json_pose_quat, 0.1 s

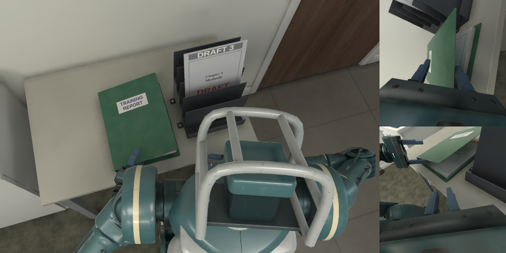R 255 19 82, 29 82 -50, 94 -33 -1, 20. L 268 258 79, 92 -30 -24, -29 -12 -95, 60. Base. Camera -75 139 1235, 37 -5 -93, -2 -100 5
{"right": {"position": [0.255, 0.019, 0.082], "rotation": [0.290, -0.709, -0.499, -0.405], "gripper": 0.020}, "left": {"position": [0.268, 0.258, 0.079], "rotation": [0.309, -0.528, 0.585, -0.532], "gripper": 0.060}, "base": [0.000, 0.000, 0.000]}

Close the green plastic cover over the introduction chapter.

{"left": {"position": [0.270, 0.248, 0.064], "rotation": [0.316, -0.522, 0.651, -0.451], "gripper": 0.059}}
